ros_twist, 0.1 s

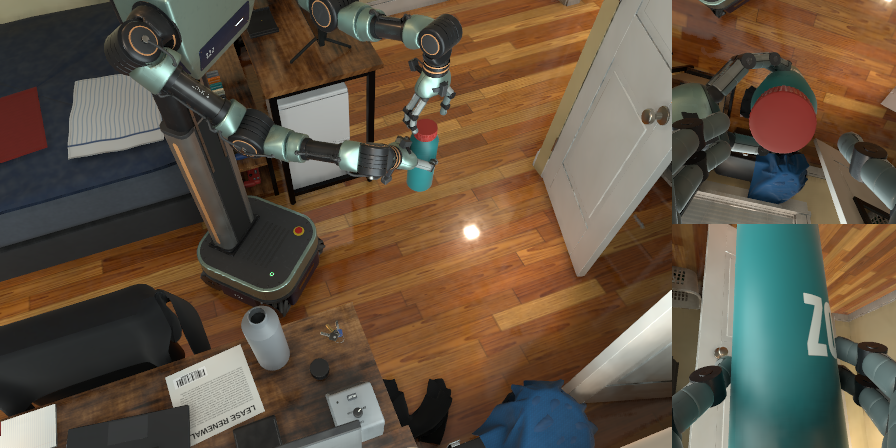R 669 38 315, 28 77 -58, -94 34 1, 65, tips 0 -41 145, 12 41 147, -12 41 147. L 672 42 446, -1 0 -100, 53 85 0, 79, tips 0 49 145, 12 -47 147, -12 -48 147. Camera 910 -867 1352, -28 48 -83, 90 44 -5

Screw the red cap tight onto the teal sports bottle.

right_twist: {linear: {x: -0.011, y: -0.069, z: 0.001}, angular: {x: 0.00, y: 0.01, z: -0.09}}
right_gripper: {position: 0.051}
right_thumb: {thumb_x: 0.000, thumb_y: 0.000, thumb_z: 0.000}
right_index: {index_x: 0.000, index_y: 0.000, index_z: 0.000}
right_middle: {middle_x: 0.000, middle_y: 0.000, middle_z: 0.000}
left_twist: {linear: {x: 0.009, y: 0.008, z: 0.004}, angular: {x: -0.05, y: -0.08, z: 0.35}}
left_gripper: {position: 0.079}
left_thumb: {thumb_x: 0.000, thumb_y: 0.000, thumb_z: 0.000}
left_index: {index_x: 0.000, index_y: 0.000, index_z: 0.000}
left_middle: {middle_x: 0.000, middle_y: 0.000, middle_z: 0.000}
